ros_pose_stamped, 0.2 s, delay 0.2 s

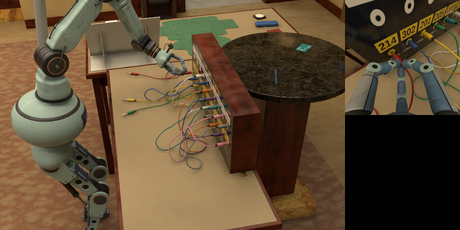R 559 61 105, 71 -49 -50, -70 -50 -50, 5, tips 0 -14 146, 8 2 144, -9 2 145. Base. Camera 234 -1628 1085, 12 80 -58, 98 -18 -4
pose: {position: {x: 0.5586, y: 0.0615, z: 0.1054}, orientation: {x: -0.709, y: 0.498, z: -0.499, w: 0.006}}
gripper: {position: 0.0051}
thumb: {thumb_x: 0.0000, thumb_y: -0.0139, thumb_z: 0.1457}
index: {index_x: 0.0081, index_y: 0.0023, index_z: 0.1442}
middle: {middle_x: -0.0091, middle_y: 0.0018, middle_z: 0.1448}
base: {forward: 0.0000, left: 0.0000, turn_left: 0.000}

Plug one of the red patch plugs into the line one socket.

pose: {position: {x: 0.5829, y: 0.0630, z: 0.1070}, orientation: {x: -0.709, y: 0.498, z: -0.500, w: 0.007}}
gripper: {position: 0.0000}
thumb: {thumb_x: 0.0000, thumb_y: -0.0128, thumb_z: 0.1452}
index: {index_x: -0.0069, index_y: -0.0013, index_z: 0.1356}
middle: {middle_x: 0.0060, middle_y: -0.0023, middle_z: 0.1364}
base: {forward: -0.0002, left: 0.0000, turn_left: 0.000}
